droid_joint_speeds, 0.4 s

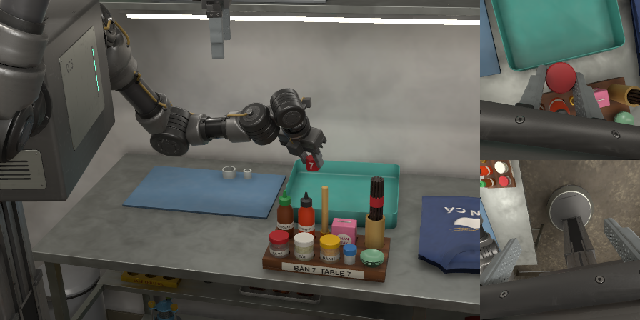R joints 157 -5 -119 99 -37 60 -154, 385 33 656, 0 0 -100, 0 -100 0, 110. L joints 18 29 -16 98 25 -98 44, 550 470 215, 28 42 -86, 83 -55 0, 35. Torso joints 923. Base. Camera 531 -1203 1004, -9 90 -42, 100 8 -5

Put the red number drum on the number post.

[0.00, 0.00, 0.00, 0.00, 0.00, 0.00, 0.00, 0.00, 0.30, -0.06, -0.51, -0.12, -0.02, -0.17, 0.44, 0.78, 0.000, 0.000, 0.000, 0.000]
